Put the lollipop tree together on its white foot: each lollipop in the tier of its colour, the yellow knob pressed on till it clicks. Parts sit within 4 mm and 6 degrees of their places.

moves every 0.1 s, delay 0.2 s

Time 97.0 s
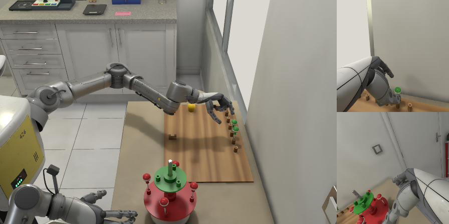C538 R461683380558553562572502431104t509490633i525612635m507613635r489613631e394684288 L562710505559571461422536448032t513483634i516415635m507453580r489457571e439697560

L502504496
hold
hold
hold
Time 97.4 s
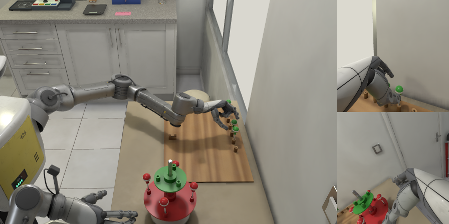C538 R461683380558553562572502431104t509490633i525612635m507613635r489613631e394684288 L566716505564569465428538442032t513483634i516415635m507453580r489457571e441702556

hold
hold
L499498499
hold
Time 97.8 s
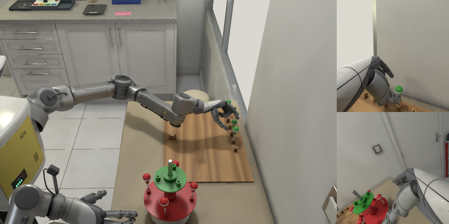C538 R461683380558553562572502431104t509490633i525612635m507613635r489613631e394684288 L566716504564568465428538442032t513483634i516415635m507453580r489457571e442702556

L499499499
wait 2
L501502499t501497500i500503500
L503506498t501494500i500505500
L505508497500500499500
L505508497t501496500i500505500
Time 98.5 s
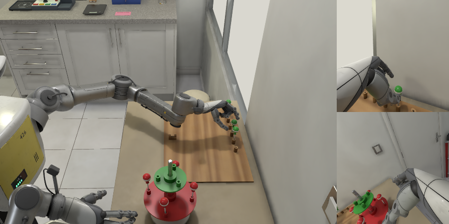C538 R461683380558553562572502431104t509490633i525612635m507613635r489613631e394684288 L567717504564569465428538443030t513481634i516417635m507453580r489457571e442704555

L504508497i500503500m500500499
L504507497t501492499i501508499m500500497r500500498
L504507497t500499500i500501500m499500500r499500500
L504506497t500496499i500505499m500500501r500500499
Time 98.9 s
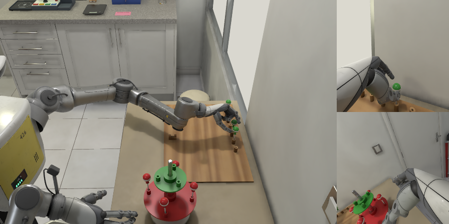C538 R461683380558553562572502431104t509490633i525612635m507613635r489613631e394684288 L570720503565568465428539443022t514476634i517422635m507453580r489457571e443707552

L502504498t499503500i499498500r500500501
hold
hold
hold
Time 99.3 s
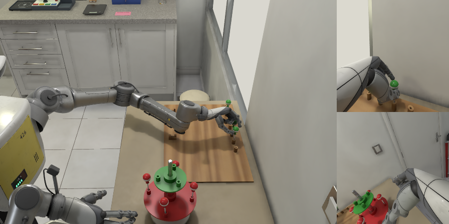C538 R461683380558553562572502431104t509490633i525612635m507613635r489613631e394684288 L571723502565568465428539443018t515474634i517425635m507453580r489457571e444708550

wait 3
L498498500
hold
hold
L499499500
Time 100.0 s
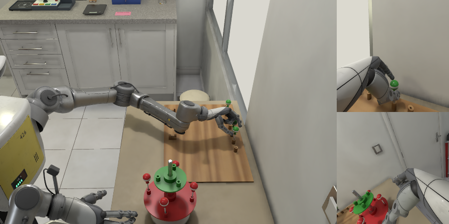C538 R461683380558553562572502431104t509490633i525612635m507613635r489613631e394684288 L571723502565568465428539442021t514475634i516424635m507453580r489456571e444708550

hold
Lt501497501i500501501
Lt501496501i500503501
Lt501495500i500504500
Lt501494500i500506500
Lt501495500i500506500
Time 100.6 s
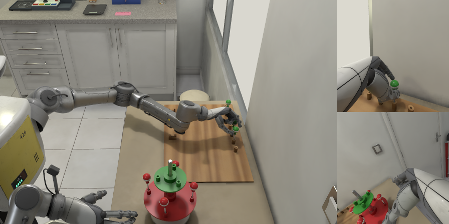C538 R461683380558553562572502431104t509490633i525612635m507613635r489613631e394684288 L571723502565568465428539442016t515472634i516426636m507453580r489456571e444708550

Lt501496500i500506500
Lt500498499i500504499
Lt500492497i501509497m500500498r500500498
Lt501486496i502514496m500500496r500500497
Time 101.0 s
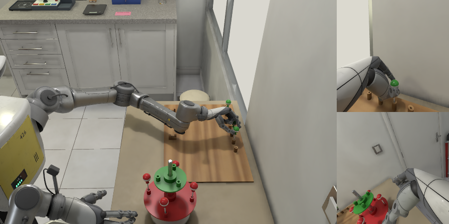C538 R461683380558553562572502431104t509490633i525612635m507613635r489613631e394684288 L571723502565568465428539442011t515469635i516430636m507453580r489456571e444708550

Lt501483495i502515495r500500497
L499494500t501484495m500500497r500500497
L499485500t501484495m500500497r500500497e504490501
L498474499t501484496m500500497r500500497e505483503
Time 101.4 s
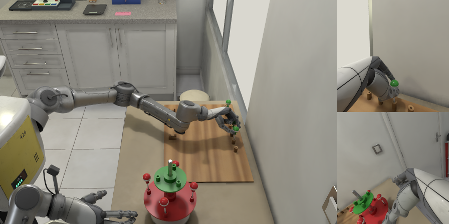C538 R461683380558553562572502431104t509490633i525612635m507613635r489613631e394684288 L571723502565568465428539442009t516468634i516431635m507453576r489456568e444708550

L497464498t501484496m500500497r500499497e506479503
L491461489500502500500t501484496m500500497r500499497
L481466475500504500500t501484495m500500497r500499497
L473472463500505500500t501484495m500500497r500499497
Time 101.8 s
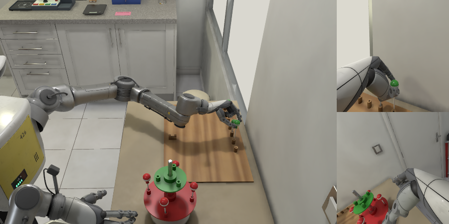C538 R461683380558553562572502431104t509490633i525612635m507613635r489613631e394684288 L570710500564568465428539443009t516468634i516431635m507453572r489456564e446700552

L470476459500506500500t501484495m500499497e504491499
L469477457501507500500t501485495i503515495r500499499e505490498
L469478457501507500500t501485495r500499499e507491495
L469479457500507500500t501485496e508494493
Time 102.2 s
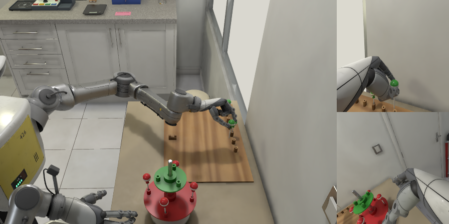C538 R461683380558553562572502431104t509490633i525612635m507613635r489613631e394684288 L558699484562568460423540449010t516467634i516431635m507452568r489454561e446696553

L469478457500507500500t501485496e509494492
L469478457500507501500t501484496e512494488
L469478457500507501500t501484496e513494486
L469478457500507500500t501484496e514493484
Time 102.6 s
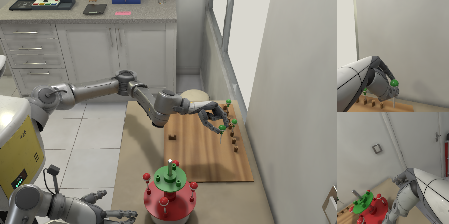C538 R461683380558553562572502431104t509490633i525612635m507613635r489613631e394684288 L545690465557568454419540457010t516468634i517431635m507452568r489454560e450693550

L469478457500507500500t501484495i501515496
L469478458500507500500t501484495
L469478458500507500500t501484495e517492477
L470478458500507500500t501485495e518488474
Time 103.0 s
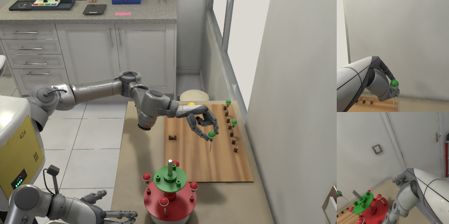C538 R461683380558553562572502431104t509490633i525612635m507613635r489613631e394684288 L532681447553568449415540465010t516467634i516431635m507452568r489454560e456691542

L470478458501507500500t501485495
L469478458501507500500t501485496
L469478458500507500500t501485496
L469478458500507500500t501485496e516487466
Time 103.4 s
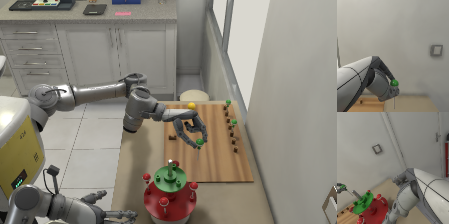C538 R461683380558553562572502431104t509490633i525612635m507613635r489613631e394684288 L519672429548568445412540474010t516467634i516431636m507452568r489454560e464686530

L470479460500507500500t501485495e514484467
L475487467500506501500t501485495e511490470
L482501477500504500500t501485496e506501479
L490509488500502500500t501485496e502507491
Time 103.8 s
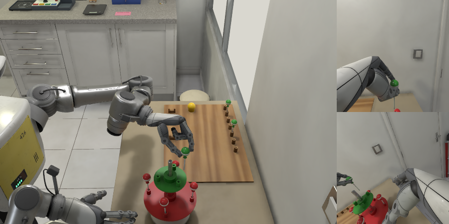C538 R461683379558553562572502431104t509490633i525612635m507613635r489613631e394684288 L506665410542569441410540483010t516467634i516431636m507452568r489454560e470680516

L496509497t501485496
L498507501t501485496
Lt501485496
Lt501485495
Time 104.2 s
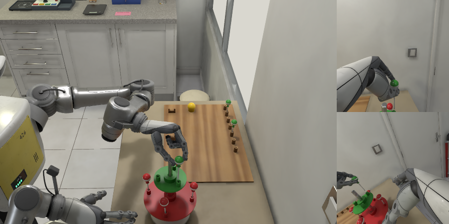C538 R461683380558553562572502431104t509490633i525612635m507613635r489613631e394684288 L504669408541569440410540484010t516467634i516431636m507452568r489454560e470683514

Lt501485495
Lt501485496
Lt501485496
Lt501485496
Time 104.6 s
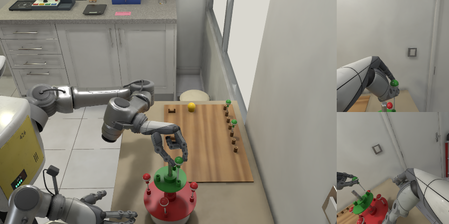C538 R461683379558553562572502431104t509490633i525612635m507613635r489613631e394684288 L504669408541569440410540484010t516467634i516431636m507452568r489454560e470683514

L499499502t501485496
Lt500485496
Lt500485496
Lt500485495
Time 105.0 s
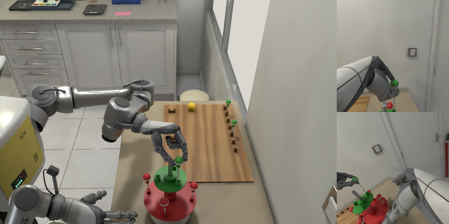C538 R461683380558553562572502431104t509490633i525612635m507613635r489613631e394684288 L504669408541569440410540484010t516468634i516431636m507452568r489454560e470683514

Lt500485495
L499500501t500485495
L499505501500500498500t500485496i503516495
L499510501500500497500t500485496
L499511501t500485496
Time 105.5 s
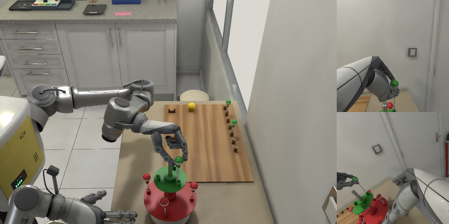C538 R461683379558553562572502431104t509490633i525612635m507613635r489613631e394684288 L505670408542568440410541484010t516467634i516431635m507452568r489454560e470684514

L499511501t500485496
L499512501t500484495i502515495
L499512501t500484495
L499507501t500484495
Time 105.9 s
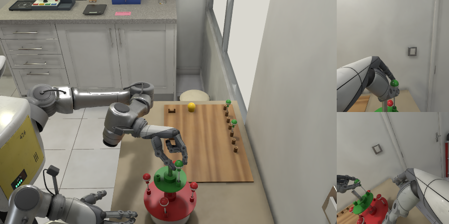C538 R461683380558553562572502431104t509490633i525612635m507613635r489613631e394684288 L505674408543568440411542484010t516468634i517431635m507452568r489454560e469688515

L499502501t500484495
Lt500485495
Lt500485495
Lt500488497i501511497
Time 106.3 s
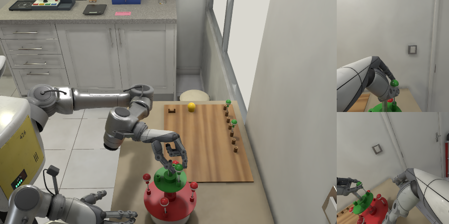C538 R461683379558553562572502431104t509490633i525612635m507613635r489613631e394684288 L505677408543568440411542484010t516468634i517431635m507452568r489454560e469690515

Lt500496499i500504499
Lt500500501i500499500
Lt500501500
Li500499500
hold
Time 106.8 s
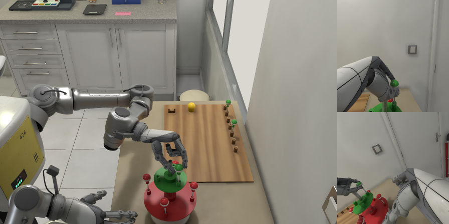C538 R461683380558553562572502431104t509490633i525612635m507613635r489613631e394684288 L505677408543568440411542484012t515469634i517430636m507452568r489454560e469690515

Lt500502500i501497500
Lt499506500i500494500m500501504r500501503
Lm500501507r500501506
Lm500502508r500501507
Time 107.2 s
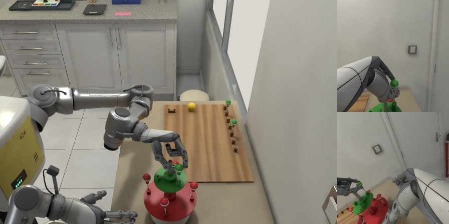C538 R461683380558553562572502431104t509490633i525612635m507613635r489613631e394684288 L505677408543568440411542484015t515471634i517427636m507452568r489454560e469690515

Lm499500507r500501506
Lr500501505
L498498502m500500502r500501503
L495490506m500500502r500501502e500492505
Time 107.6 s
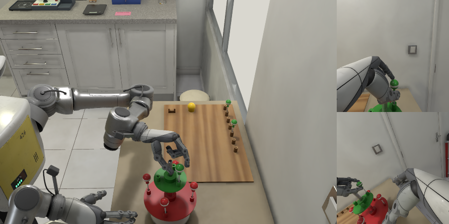C538 R461683380558553562572502431104t509490633i525612635m507613635r489613631e394684288 L505677408543568440411542484021t514475634i517423636m507453578r489456568e469690515

L492480512e500485509
L488471519e499481512
L488469526e496482518
L500482536499498501500e489491532
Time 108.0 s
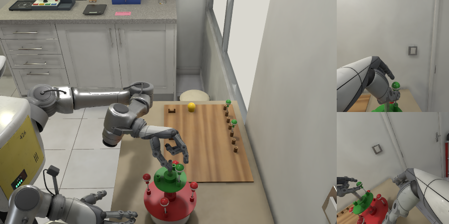C538 R461683379558553562572502431104t509490633i525612635m507613635r489613631e394684288 L503672412543568440411542484021t514476634i517422636m507453580r489457571e469685519

L515501544498496501500e482503541
L524513548498495501500
L526517548498495502500
L526518547498495502500
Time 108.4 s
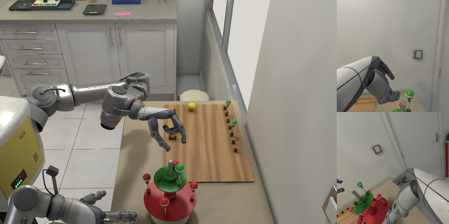C538 R461683379558553562572502431104t509490633i525612635m507613635r489613631e394684288 L505667427545567441411541480021t514476634i517422636m507453580r489457571e462684534

L526519546498495501500e473510536
L525518546498495501500e473508533
L525518547498494501500e473506531
L526518546498494501500e476505525
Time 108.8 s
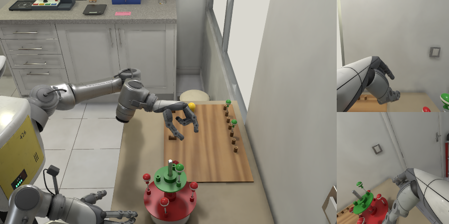C538 R461682380558553562572502431104t509490633i525612635m507613635r489613631e394684288 L517675447547567442412538473021t514476634i517422636m507453580r489457571e450688551

L526518546498495501500e476505523
L526518546498495501500e478506519
L526517546497494501500e480503517
L526518546497494502500e483502514
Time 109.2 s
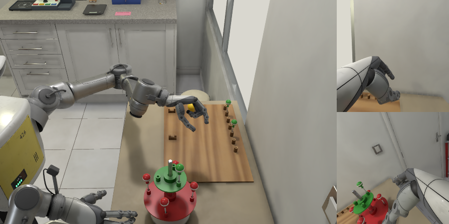C538 R461683380558553562572502431104t509490633i525612635m507613635r489613631e394684288 L528683467549566443413535465021t514476634i517422636m507453580r489457571e440690561

L525518546498495502500
L525518546499495501500
L526517546498494501500
L526518545498494501500
